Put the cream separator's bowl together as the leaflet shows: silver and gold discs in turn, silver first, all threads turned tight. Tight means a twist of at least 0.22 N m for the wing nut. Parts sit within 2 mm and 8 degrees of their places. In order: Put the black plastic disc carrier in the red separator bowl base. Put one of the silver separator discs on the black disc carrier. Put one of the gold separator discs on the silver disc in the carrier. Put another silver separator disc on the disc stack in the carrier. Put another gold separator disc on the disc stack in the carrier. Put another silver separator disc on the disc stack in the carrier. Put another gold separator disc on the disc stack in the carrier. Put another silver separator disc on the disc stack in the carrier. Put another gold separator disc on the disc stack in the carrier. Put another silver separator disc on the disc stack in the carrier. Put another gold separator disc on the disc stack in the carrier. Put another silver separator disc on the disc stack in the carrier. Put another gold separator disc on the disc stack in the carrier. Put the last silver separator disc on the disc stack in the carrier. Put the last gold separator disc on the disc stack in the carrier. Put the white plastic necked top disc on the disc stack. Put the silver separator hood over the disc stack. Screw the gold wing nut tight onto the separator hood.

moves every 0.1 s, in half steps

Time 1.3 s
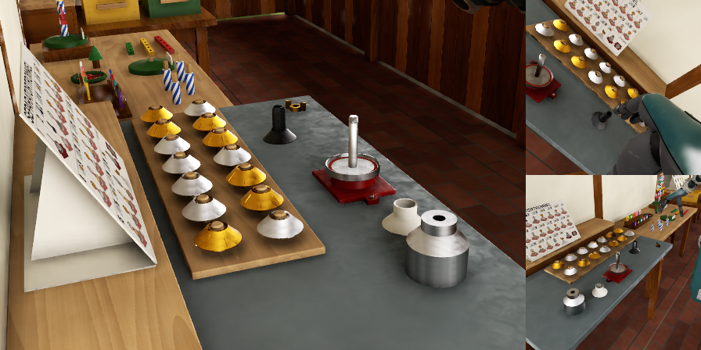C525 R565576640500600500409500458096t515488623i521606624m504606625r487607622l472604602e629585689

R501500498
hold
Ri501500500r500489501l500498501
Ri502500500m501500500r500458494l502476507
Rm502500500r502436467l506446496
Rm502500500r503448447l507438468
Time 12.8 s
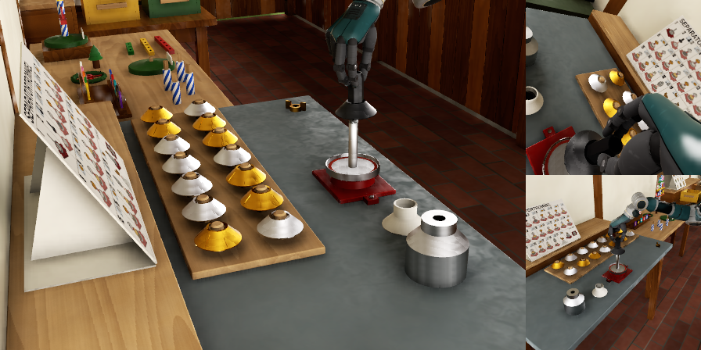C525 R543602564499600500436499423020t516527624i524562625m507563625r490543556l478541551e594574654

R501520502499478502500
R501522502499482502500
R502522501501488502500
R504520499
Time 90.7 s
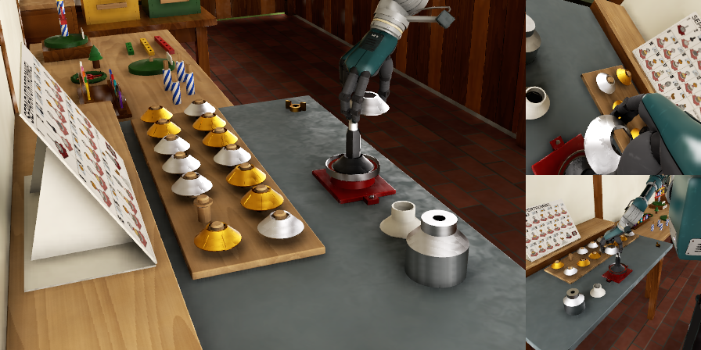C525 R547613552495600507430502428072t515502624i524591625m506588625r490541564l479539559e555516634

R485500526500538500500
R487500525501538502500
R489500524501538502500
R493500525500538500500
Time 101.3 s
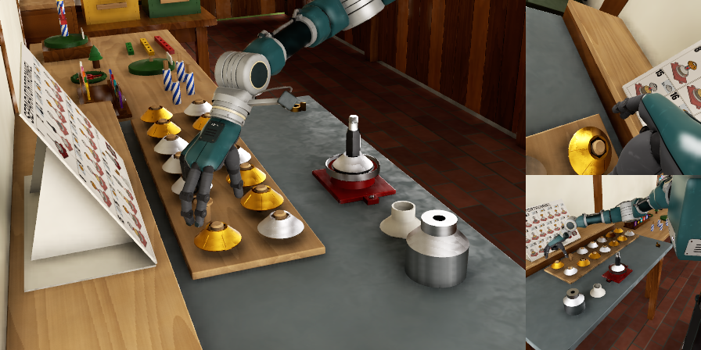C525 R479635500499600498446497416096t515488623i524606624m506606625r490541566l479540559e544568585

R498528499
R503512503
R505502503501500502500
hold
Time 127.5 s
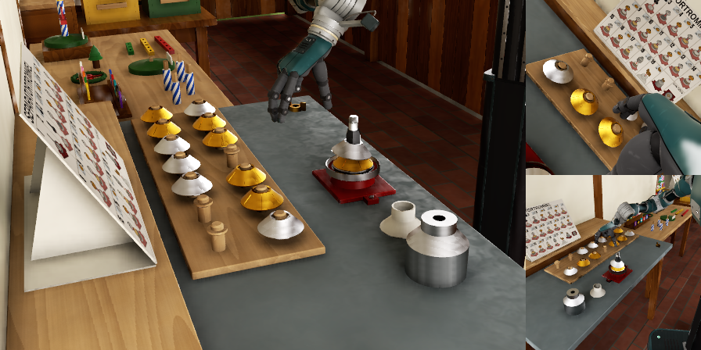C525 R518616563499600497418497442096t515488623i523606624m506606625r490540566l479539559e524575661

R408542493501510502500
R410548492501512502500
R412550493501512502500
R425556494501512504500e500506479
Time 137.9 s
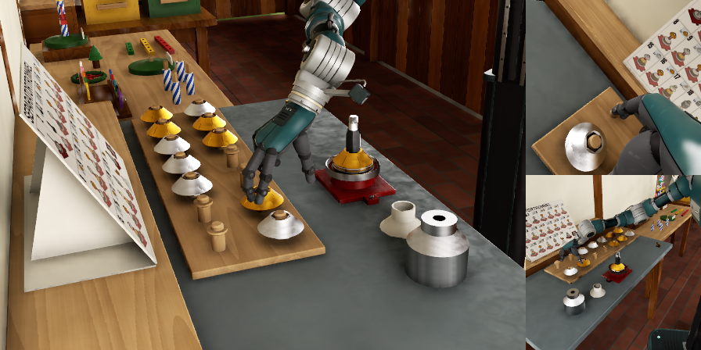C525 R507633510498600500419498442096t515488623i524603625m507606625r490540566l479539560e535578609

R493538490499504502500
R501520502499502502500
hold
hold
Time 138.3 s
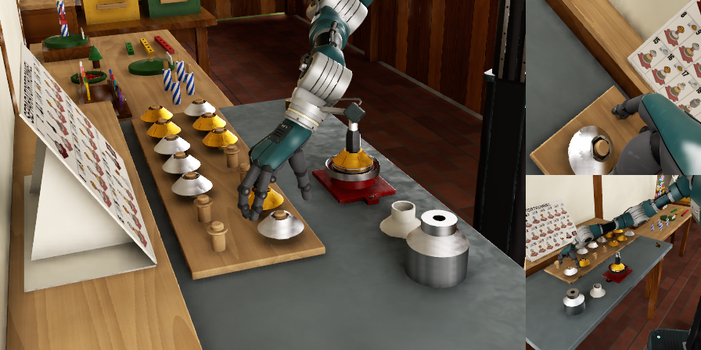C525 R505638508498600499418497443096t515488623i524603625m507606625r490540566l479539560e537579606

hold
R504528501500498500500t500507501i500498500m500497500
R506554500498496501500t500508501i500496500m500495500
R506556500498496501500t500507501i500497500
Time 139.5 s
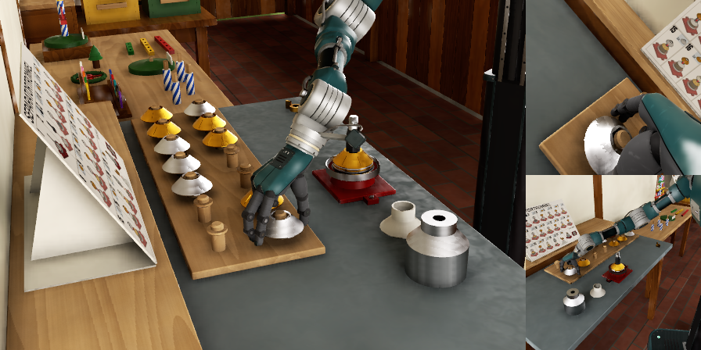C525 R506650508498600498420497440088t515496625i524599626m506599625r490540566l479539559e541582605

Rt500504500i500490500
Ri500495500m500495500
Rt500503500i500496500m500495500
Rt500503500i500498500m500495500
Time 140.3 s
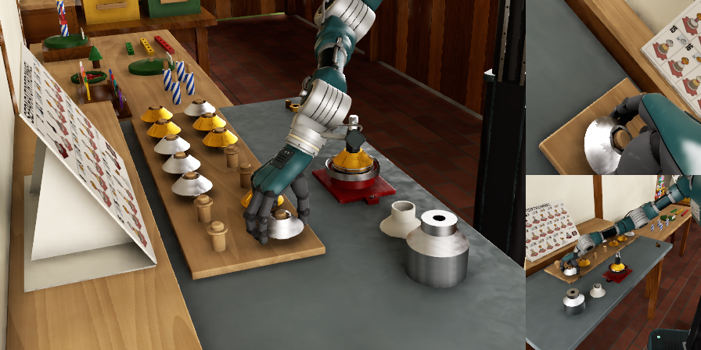C525 R506650508498600498420497440074t515501624i524590626m506590625r490540566l479539560e541582605

Rt500503501i500498500m500498500
Rr500500498
Rt500502500
Rr500500499l501500499
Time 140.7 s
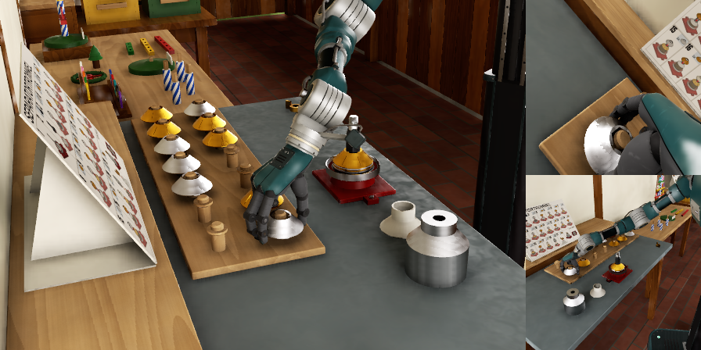C525 R506650508498600498420497440072t515502625i524590625m506589625r490540564l478539558e541582605

hold
R502490501
R502476499500498500500
R502452501e478484511
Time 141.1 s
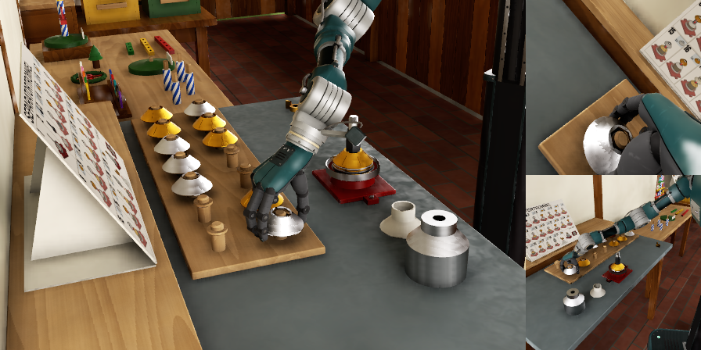C525 R506647508498600498420497440072t515502624i524590625m506588625r490540564l479539557e540581606

R506424505500496500500
R516412518499494498500
R531418541499494498500
R545434564499494498500
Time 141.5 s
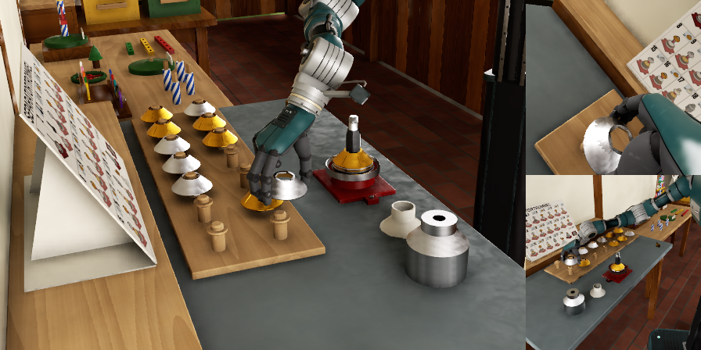C525 R509631512498600497422497437072t515502624i524590625m506588625r490540564l479539557e533579614

R555450577499494498500e471506582
R559460584499494498500e475504583
R560464586499494498500e481504581
R559464584499494498500e486500577
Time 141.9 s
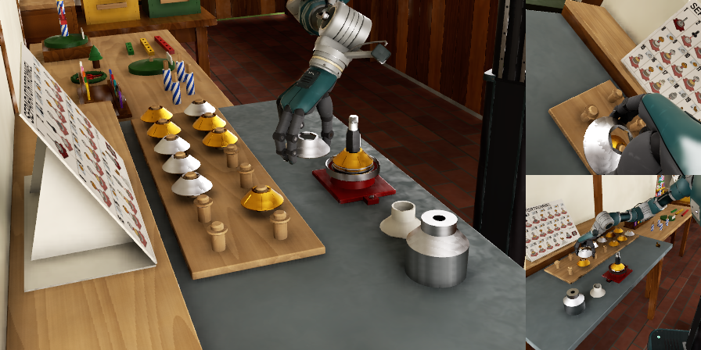C525 R520621530499600495425496434072t515502624i524590625m506588625r490540564l479539557e527580633

R559466584501494496500e487496575
R560470586501494496500e491494574
R563478589499494498500e494494577
R562484588499496498500
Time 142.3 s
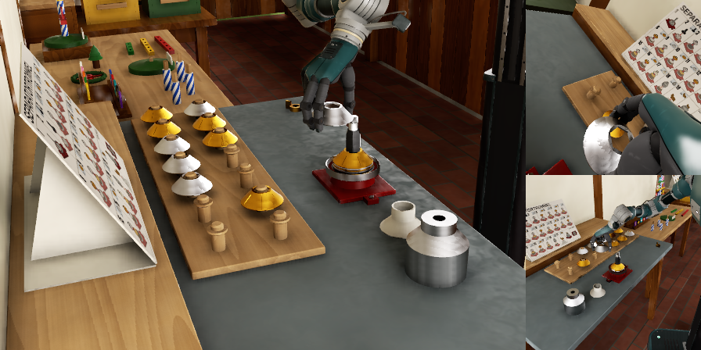C525 R532614549501600494428496431072t515502624i524590625m506588625r490540564l479539557e525579649

R559492584501496498500
R548498569501496498500
R534500548499496498500
R520500525
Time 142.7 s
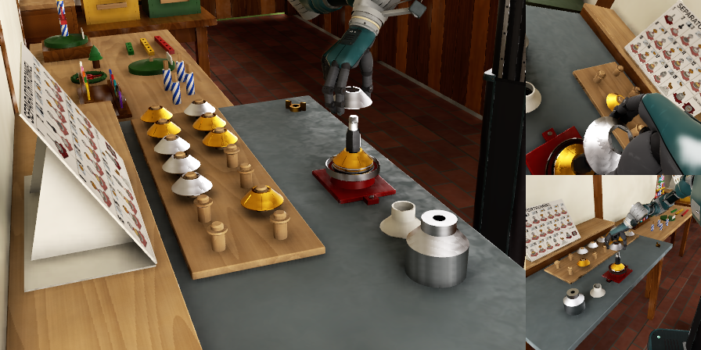C525 R542613565502600494430497429072t515502624i524590625m506588625r490540564l479539557e526578662

R511500509
hold
hold
R502514499499500498500
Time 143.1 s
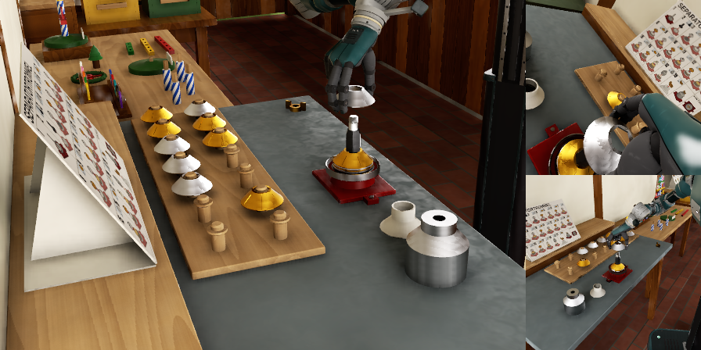C525 R543613566502600494430497429072t515502624i524590625m506588625r490540564l479539557e526578663

R502532499499500496500
R502550499496500495500
R502562499494502495500e513506523
R502564501497502497500e512508517
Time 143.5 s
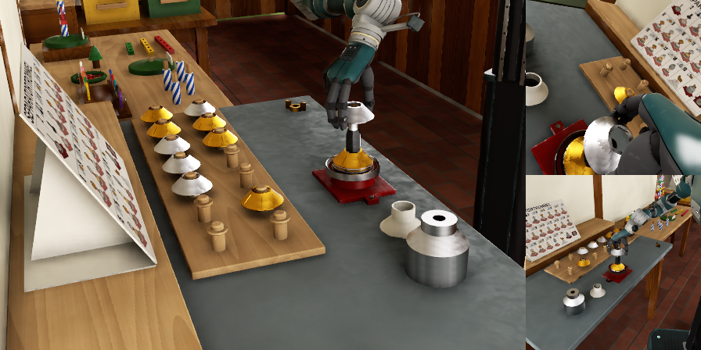C525 R543623565506599492430498429072t515502624i524590625m506588625r490540564l479539557e529580666

R504558501
R504542501
R504528501
R502522501
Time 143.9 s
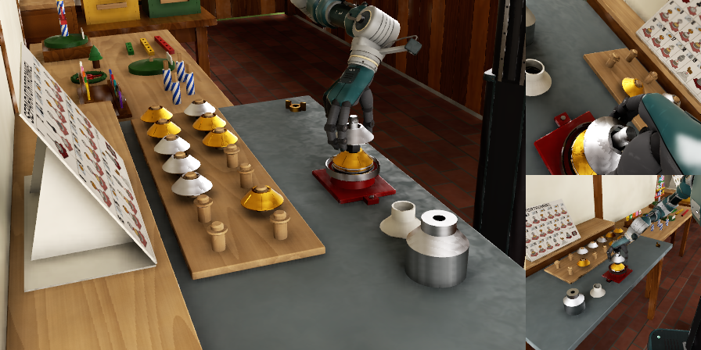C525 R543633565507599491429499429072t515502624i524590625m506588625r490540564l479539557e531582667

R502522499
R502524499i500499500
R504524499t500502500i500498500
R502516501
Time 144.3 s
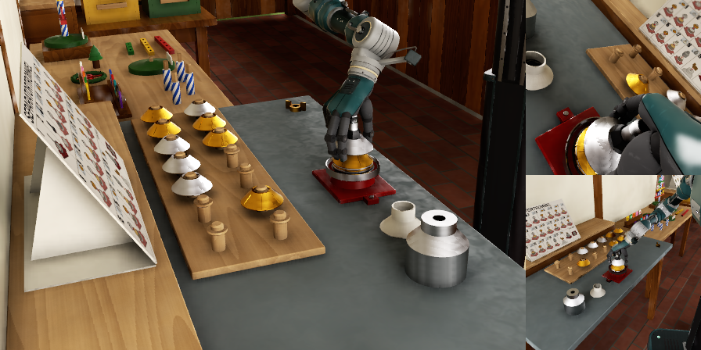C525 R543638565507599491429499429071t515502624i524589625m506588625r490540564l479539557e533584667

Rm500499500
Rt500502500
hold
Ri500499500
Rt500501500
Rt500499500i500501500m500501500
Rt500498500i500501500m500502500
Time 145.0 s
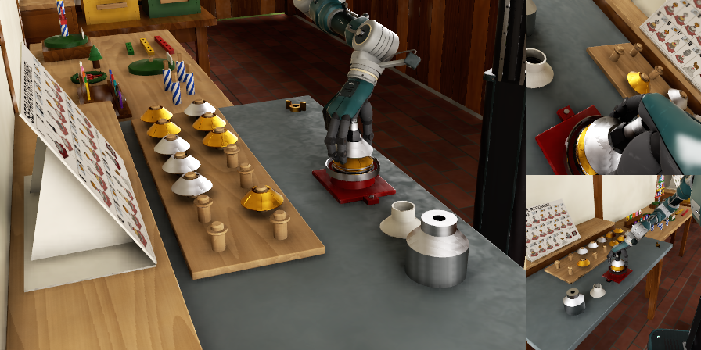C525 R543639565507599491429498429071t515502624i524590625m506587625r490540564l479539557e533584668

Rt500497500i500502500m500503500
Rt500497500i500503500m500503500
Rt500494500i500506500m500507500
Rt500490500i500511500m500513500r500500501l500500501
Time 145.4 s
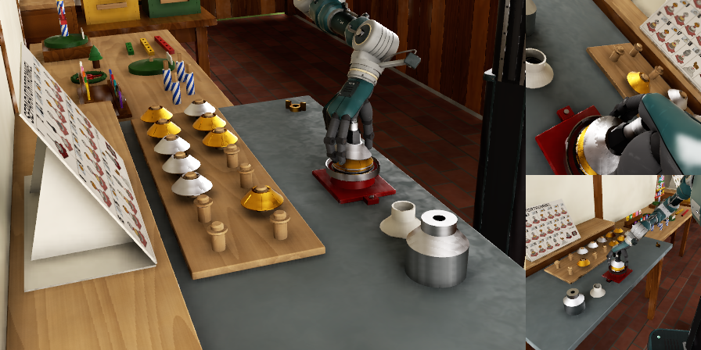C525 R543639565507599491429498429082t515497624i524595625m506593625r490540564l479539557e533584668

Rt500489499i500512499m500515500r500500502l500500502
hold
hold
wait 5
R504496499
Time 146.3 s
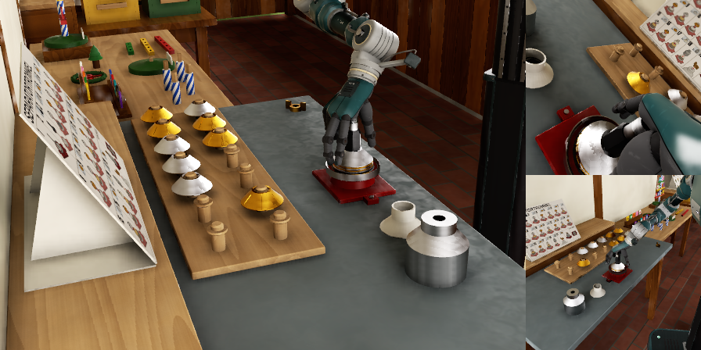C525 R543639565507599491429498429096t515487623i524606624m506606625r490541565l479539559e533584668

R504486499
R502468499501502502500
R502440499501504502500
R501416498502508501500e479482486
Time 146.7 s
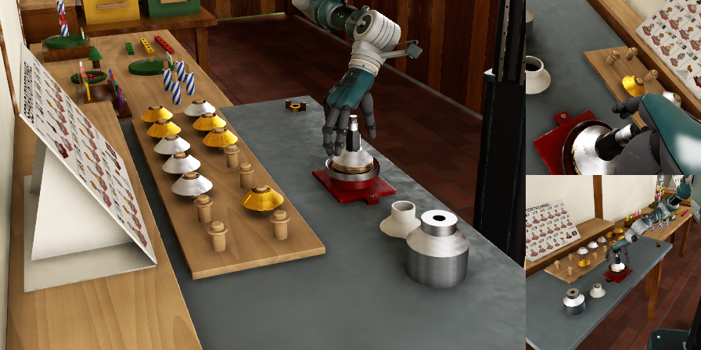C525 R543632565506599491428498430096t515487623i524606624m506606625r490541566l479539559e532583667

R490406488503510503500e474480470
R472412477503510503500e473482460
R448442460503510503500e478486455
R425476448503510503500e483490451
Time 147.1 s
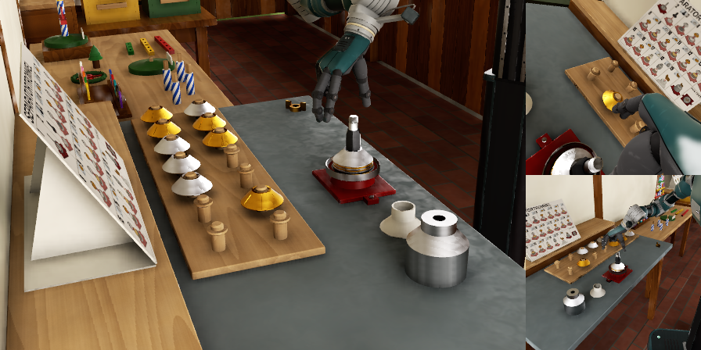C525 R536615561503600493423498436096t515487623i524606624m506606625r490541566l479539559e527580659

R417502442503510503500e488494454
R415518442503510503500
R418530445503508503500
R423542446501508504500
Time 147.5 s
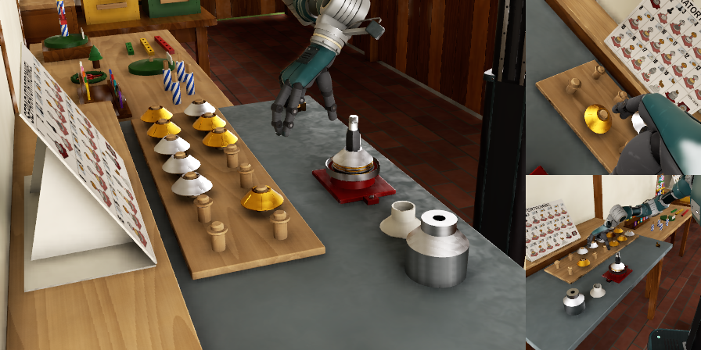C525 R518618548501600496419499441096t515487623i524606624m506606625r490541566l479539559e525579648

R423548448501510504500
R426550449501510504500
R436556455502508506500
R452562465502508506500e513506452
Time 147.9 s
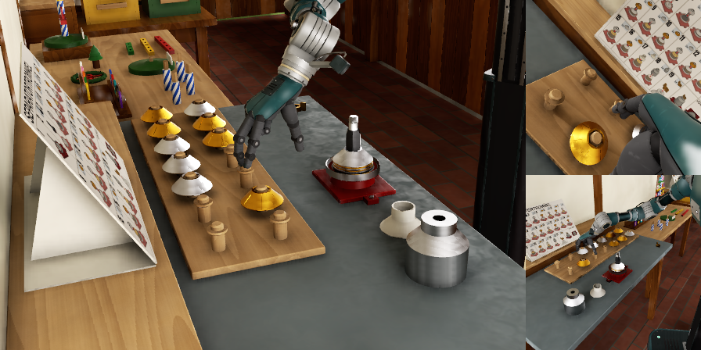C525 R503627538500600497416498446096t515487623i524606624m506606625r490541566l479539559e527581635

R473554481501506504500
R492538494499504502500
R502522501499502502500
hold
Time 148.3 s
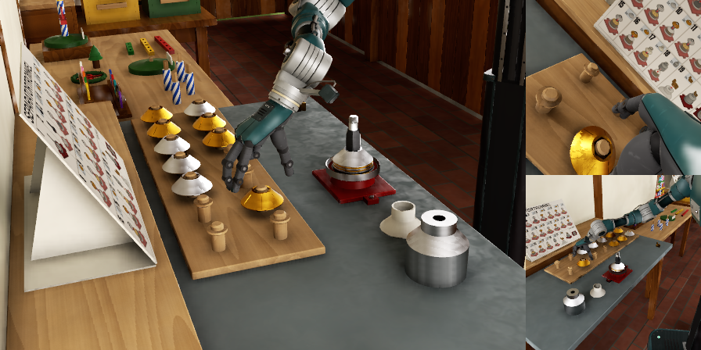C525 R498638534498600498414497450096t515487623i524606624m506606625r490541566l479539559e529582631

hold
hold
R502528499t500508502i499495501m500495500
R501554502
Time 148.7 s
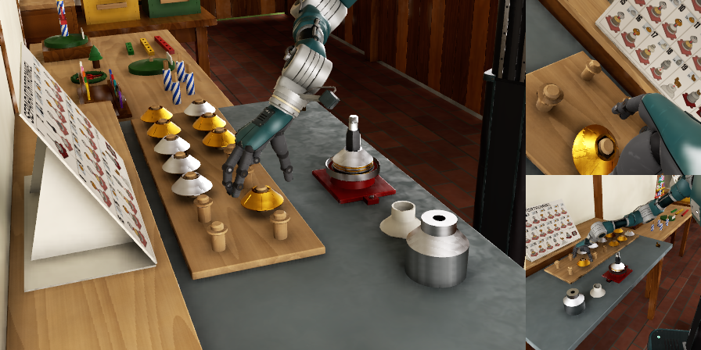C525 R498642534497600498414497450096t515491624i524603625m506604625r490541566l479539559e530583631

R502556501i500495501
R502540501i500497500m500495500
R502520501t500502500i500499500m500499500
Rt500501500i500499500m500499500
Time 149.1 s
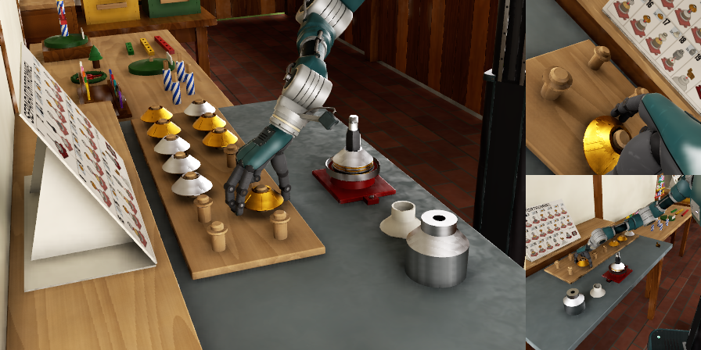C525 R498650534497600498414497450089t515495625i524599626m506599625r490541566l479539559e533586630

Rt500501500m500499500
Ri500499500r500500499l500500499
Rt500502500i500496500m500496500r500500501l500500501
Rt500504500i500496500m500495500
Ri500496500m500495500l500500501
Rt500503500i500496500m500495500
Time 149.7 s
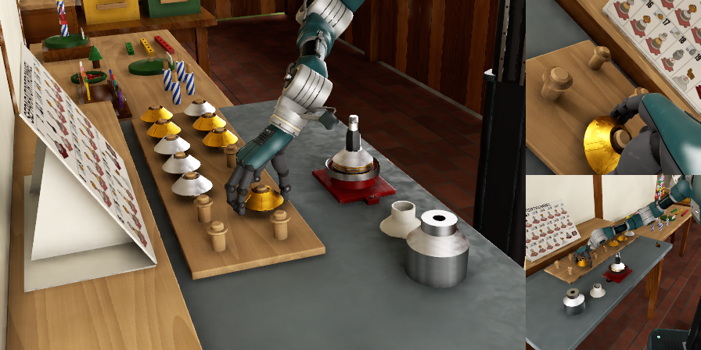C525 R498650534497600498414497450080t515500625i524594626m506595625r490540566l479539560e533586630

Rt500503500i500496500m500495500
Rt500503500i500496500
Rt500503500
Rt500501500i500501500r500500499l500500499
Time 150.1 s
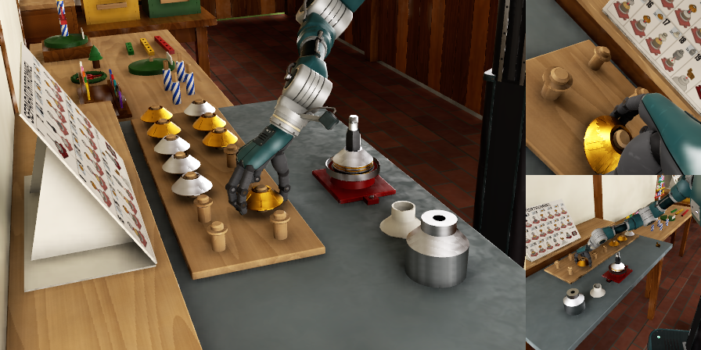C525 R498650534497600498414497450074t515502625i524591626m506590625r490541566l479539560e533586630

Ri500501500r500500498l500500498
Ri500499500m500499500
Rr500500498
Rt500501500
Rl501501499
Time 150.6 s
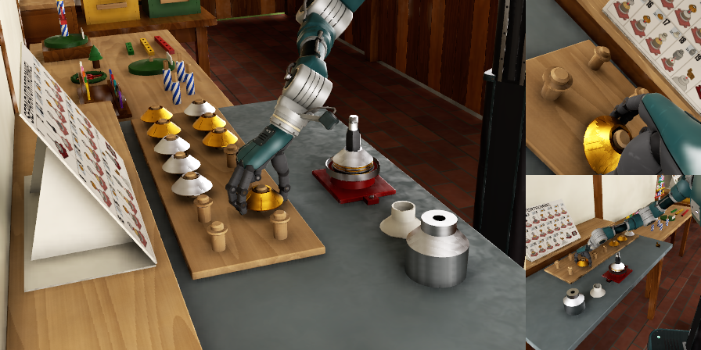C525 R498650534497600498414497450074t515502625i524591625m506590625r490540564l478539558e533586630

Rt500502500m500499500
R502496499
R502484499
R502466499500498500500m500499500
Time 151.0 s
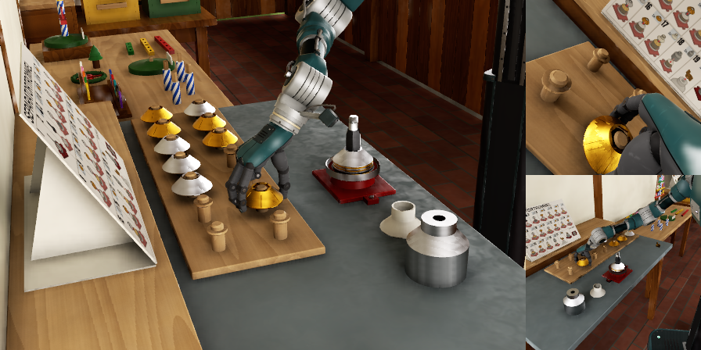C525 R498648534497600498414497450073t515502624i524591625m506589625r490541564l479540557e533586630

R505438503500494500500e476478516
R511414507499492498500e468470525
R531408518499488498500
R552416532498488499500m500499500
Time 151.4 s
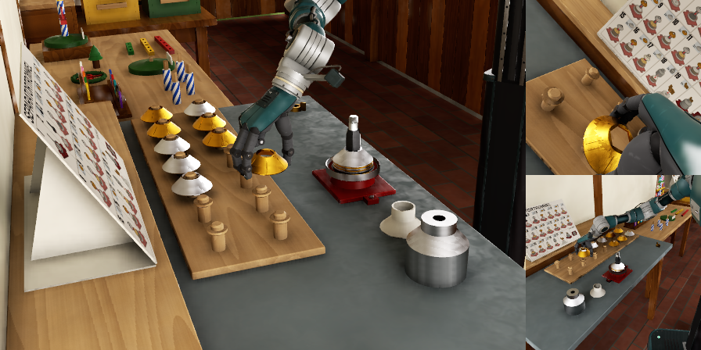C525 R500632536498600497417497445073t515502624i524591625m506589625r490541564l479540557e527581635

R568432544498488499500
R578444551499488498500i500498500
R583450554499488498500e490488555
R586456555499488498500t500502500e491486553
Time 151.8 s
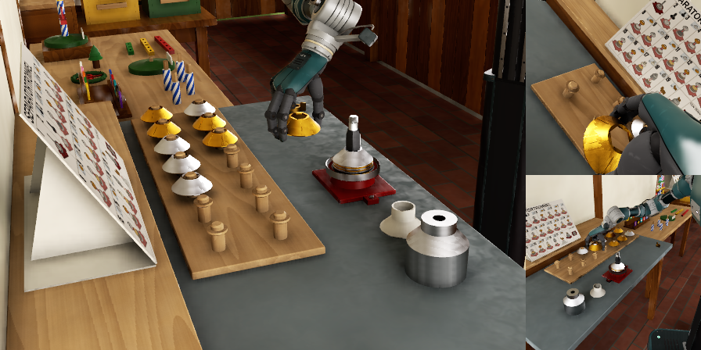C525 R516619547499600495422496438072t515502624i524591625m506589626r490541564l479540557e525579648

R587464557501488496500i500499500
R589476558501488496500
R588486557499490498500
R583494554499490498500
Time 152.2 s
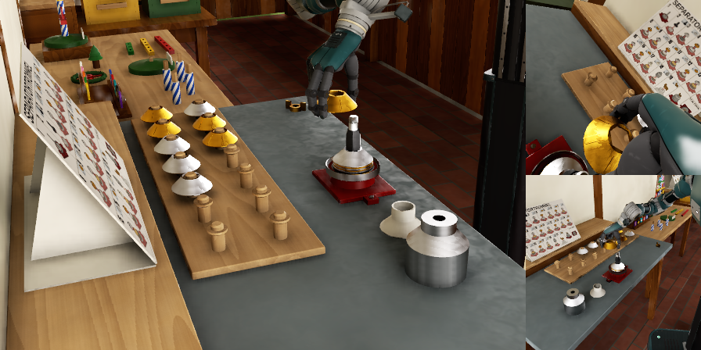C525 R536613561501600494428497431072t515502624i524591625m506589626r490541564l479540557e525578658

R562496539
R539498524499496498500
R520500511
hold
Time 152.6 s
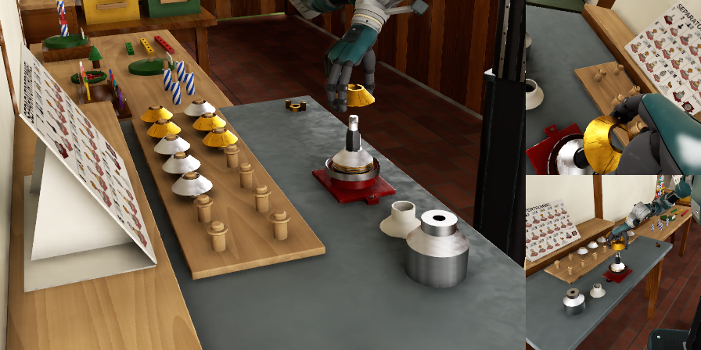C525 R543612566502600494430497429072t515502624i524591625m506589626r490541564l479540557e527578663

hold
hold
R502514499499498498500
R502532499498496494500e501494516
R502552501498494492500e503494524
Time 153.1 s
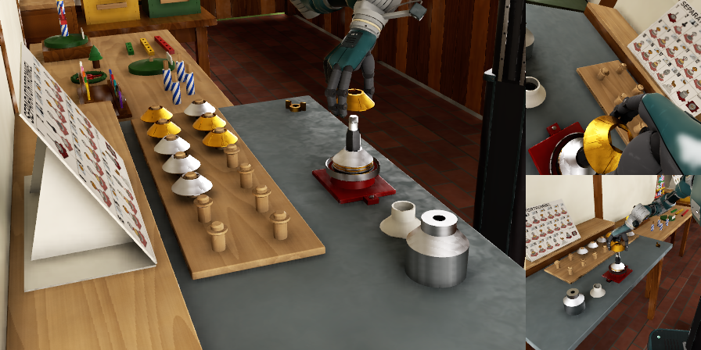C525 R543615566503600494431498428072t515502624i524591625m506589626r490541564l479540557e527578664

R502562501497494490500
R502564501
R502558501
R504544499
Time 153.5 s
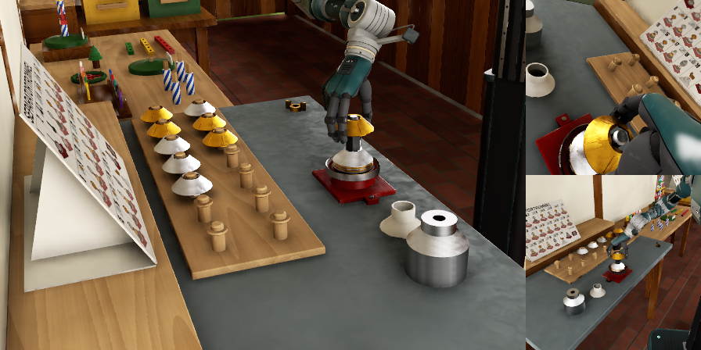C525 R543629566509599493433500426072t515503624i524591625m506589626r490541564l479540557e529580668

R504528499
R502522501
R502522501
R502526499
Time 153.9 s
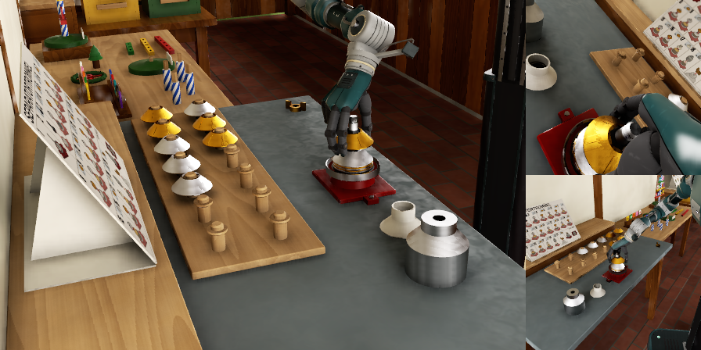C525 R543635566509599492433500426072t515503624i524591625m506589626r490541564l479540557e531582668

R502526499
R502516501t501502500
hold
hold
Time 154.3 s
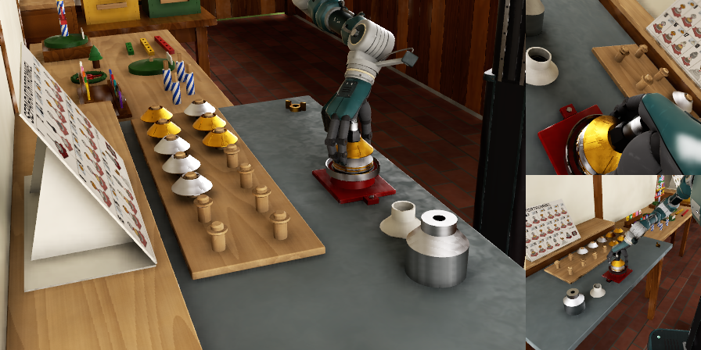C525 R543639566509599492433500426072t515503624i524591625m506588626r490541564l479540557e532583669

hold
Rt500501500i500499500
Rt499500500i500499500
Rt500499500i500501500m500501500
Rt500498500i500502500m500502500
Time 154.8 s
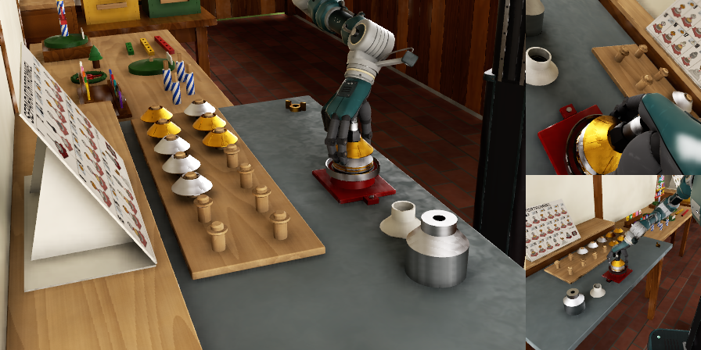C525 R543639566509599492433500426073t515502624i524592625m506589626r490541564l479540557e532583669

Rt500497500i500503500m500503500
Rt500497500i500503500m500504500
Rt500492500i500508500m500510500r500500501l500500501
Rt500488499i500508500m500514500r500500502
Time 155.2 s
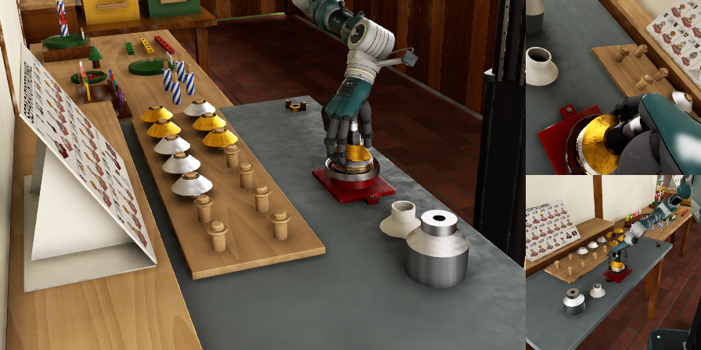C525 R543639566509599492433500426087t515496624i524599625m506596626r490541564l479540558e532583669

Ri499507500m500513500l500500502
Ri500506499l500499501
hold
Rl500499501
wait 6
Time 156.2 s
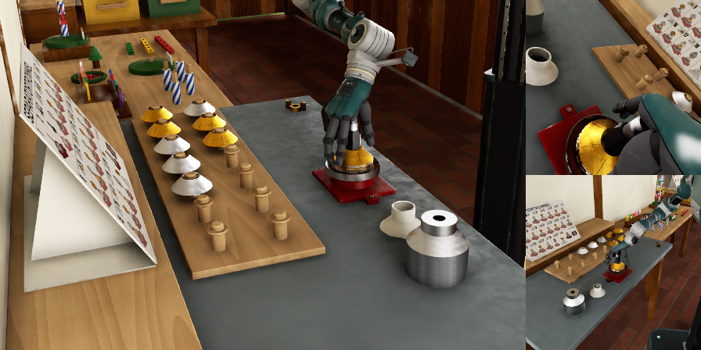C525 R543639566509599492433500426096t515488623i524606624m506607626r490540566l479539560e532583669

R504492499
R502478499
R502454499
R502426499501498502500e476474497
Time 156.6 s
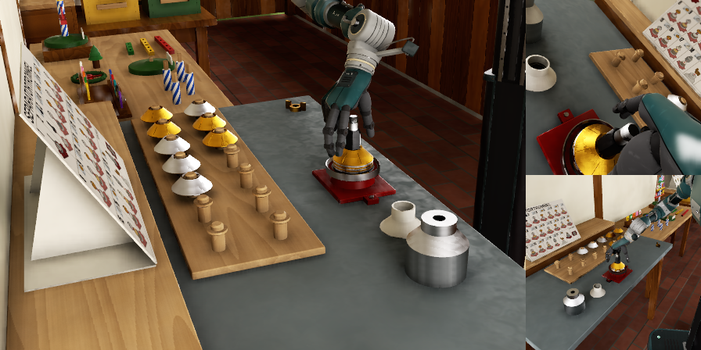C525 R543632566509599492433500426096t515488623i524606624m506607626r490540566l479539560e531582668

R495408497501498504500e470466492
R477406494e467462489
R451426490503498503500
R422458484
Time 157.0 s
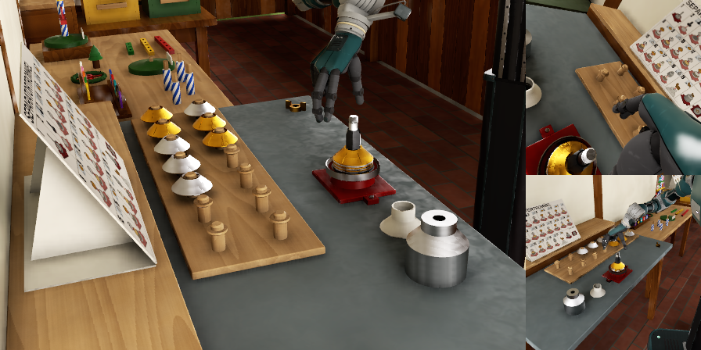C525 R535615564506600494434499425096t515488623i524606624m506607626r490540566l479539560e525574666

R402486482501500502500
R397504484501500504500
R399514485501498504500
R399522485501498504500
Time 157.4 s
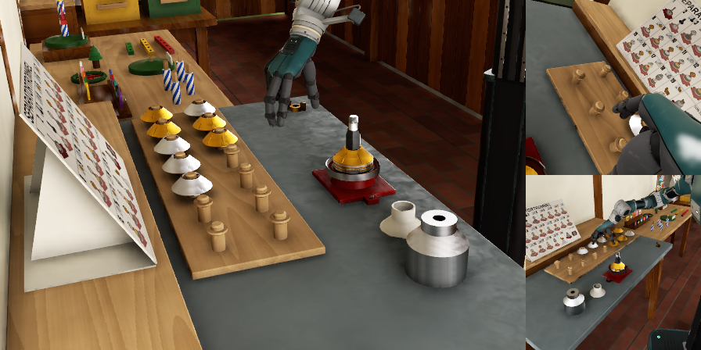C525 R512616560504600495435499424096t515488623i524606624m506607626r490540566l479539560e521569666

R400526482
R402528482499500504500
R401528484500498506500
R402528486e491496465
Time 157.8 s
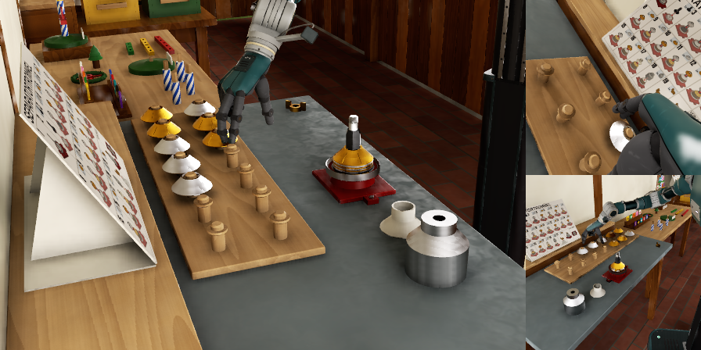C525 R493622556502600496436498423096t515488623i524606624m506607626r490540566l479539560e520569660

R403528484501500504500e491494457
R403528484501500504500
R409534484501498504500
R423544488502498506500
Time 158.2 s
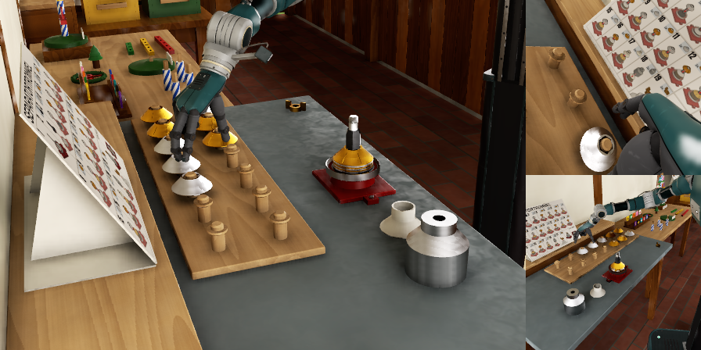C525 R469630552500600497437498423096t515488623i524606624m506607626r490540566l479539560e518568650

R449548491
R478542496
R498526499
R504510501
